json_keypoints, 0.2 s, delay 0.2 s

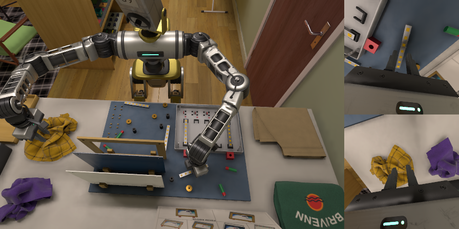R 459 -420 991, 0 0 -100, 100 -6 0, 24. L 556 190 857, 0 0 -100, 94 34 0, 24. Base. Camera 807 95 1726, -52 0 -86, 0 100 0
{"right": {"points": [459.4, -421.1, 1111.3, 437.1, -419.1, 991.4, 481.4, -421.9, 991.3]}, "left": {"points": [556.3, 189.8, 976.9, 576.6, 197.9, 856.9, 534.9, 182.8, 857.0]}, "base": [0.0, 0.0, 0.000]}

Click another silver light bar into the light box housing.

{"right": {"points": [459.4, -421.2, 1111.2, 437.0, -419.2, 991.3, 481.4, -421.9, 991.2]}, "left": {"points": [556.8, 191.0, 967.7, 577.4, 198.6, 847.7, 535.7, 183.5, 847.8]}, "base": [-0.1, 0.0, 0.000]}
